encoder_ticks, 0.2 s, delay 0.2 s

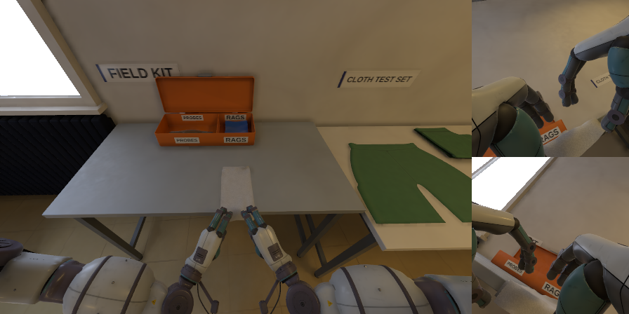R joints 57 55 -102 129 -79 -66 112, 459 -47 844, 77 37 -52, 47 24 85, 63, tips 21 16 153, 30 100 155, 6 100 154. L joints 66 50 -115 124 -81 -78 116, 462 40 830, 81 -37 -47, -43 18 -89, 67, tips 21 -14 153, 30 -102 155, 6 -102 155. Torso joints 481. Base. Head 0 45. Camera 195 0 1447, 71 0 -71, 0 -100 0
2693,2675,890,3512,1146,1294,3325,63,21,16,153,30,100,155,6,100,154,2796,2613,742,3462,1129,1159,3371,67,21,-14,153,30,-102,155,6,-102,155,481,0,0,2048,2049,2561

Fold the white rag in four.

2675,2630,886,3408,1053,1259,3410,77,21,8,153,30,108,155,6,108,154,2789,2591,746,3408,1100,1148,3409,81,22,-6,153,30,-109,155,6,-110,155,481,0,0,2048,2049,2560
